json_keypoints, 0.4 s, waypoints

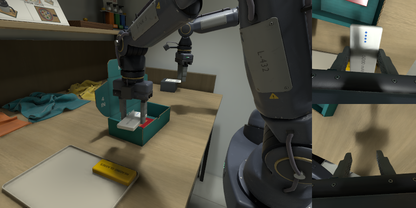R 461 -215 183, 0 0 -100, 66 -76 0, 50. L 463 185 124, 0 1 -100, -98 -19 0, 55. Base. Camera 173 576 363, 44 -82 -36, -87 -49 4
{"right": {"points": [460.2, -215.7, 303.2, 437.7, -188.8, 183.2, 483.4, -241.6, 183.2]}, "left": {"points": [463.8, 184.1, 244.3, 426.5, 177.5, 124.4, 500.5, 192.2, 124.3]}, "base": [0.0, 0.0, 0.000]}

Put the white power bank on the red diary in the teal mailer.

{"right": {"points": [460.3, -216.7, 302.9, 438.1, -190.0, 183.0, 483.4, -242.3, 182.9]}, "left": {"points": [525.4, 32.2, 240.2, 493.2, 32.5, 120.1, 558.7, 33.6, 120.4]}, "base": [0.0, -0.2, 0.000]}
